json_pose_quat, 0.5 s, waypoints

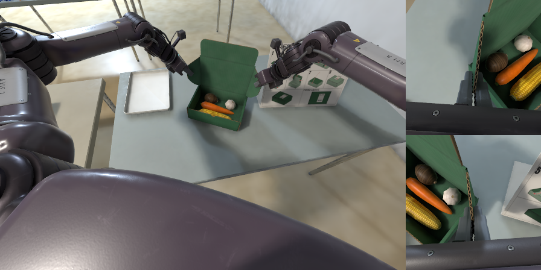R 670 -39 998, 40 33 -86, 66 -75 2, 2. L 669 271 980, 46 -39 -80, -67 -74 -2, 3. Base. Camera 120 23 1440, 47 16 -87, 32 -95 0
{"right": {"position": [0.670, -0.039, 0.998], "rotation": [0.084, -0.900, -0.344, -0.254], "gripper": 0.002}, "left": {"position": [0.669, 0.271, 0.980], "rotation": [0.104, 0.883, -0.345, 0.301], "gripper": 0.003}, "base": [0.000, 0.000, 0.000]}

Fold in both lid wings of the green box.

{"right": {"position": [0.645, -0.013, 0.989], "rotation": [0.020, -0.947, -0.090, -0.308], "gripper": 0.000}, "left": {"position": [0.647, 0.245, 0.972], "rotation": [0.026, 0.928, -0.092, 0.360], "gripper": 0.000}}
